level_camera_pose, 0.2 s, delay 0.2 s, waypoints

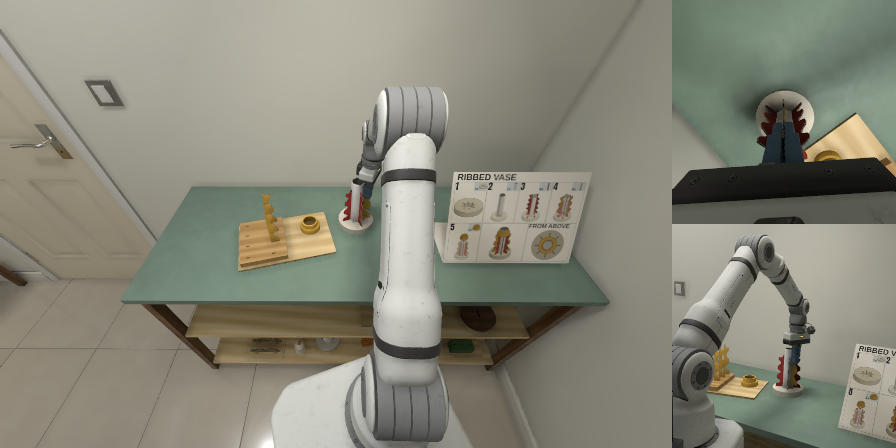R 111 573 702, -1 100 1, -40 0 -91, 2. Camera 1525, 0 72 70, 100 0 0
R528643426499600501460500409002

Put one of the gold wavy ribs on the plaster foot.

R528645426500600501460501408000
